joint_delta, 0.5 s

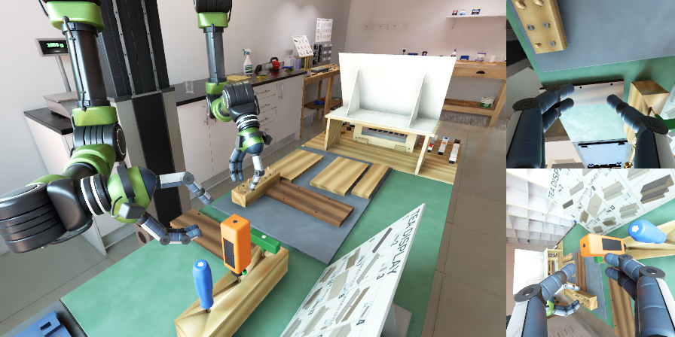R joints 39 8 92 99 -103 86, 536 -301 246, 51 68 -53, -3 -61 -80, 41, tips 0 -30 145, 12 28 147, -12 28 147. L joints -36 -4 117 -7 -71 -154, 426 -39 156, -2 -19 -98, 97 -22 3, 47, tips 0 33 146, 12 -32 147, -12 -32 147. Torso joints 727. Base. Camera 847 -538 534, -55 70 -46, 79 61 -1

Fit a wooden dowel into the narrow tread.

R500501499499501500501t500500500i500500500m500500500 L452343558465567422473t500485500i500514500m500514500 B500500500
